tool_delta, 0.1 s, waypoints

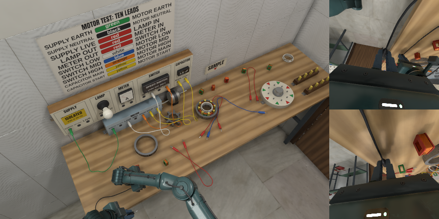R -91 1256 430, 54 81 20, -35 0 94, 12. L -159 1178 253, 50 82 29, -48 -1 88, 12. Base. Camera 1288, -1 83 56, 100 1 0

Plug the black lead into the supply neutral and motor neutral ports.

R473500461500500500488 L488502481500500500488 B500500500
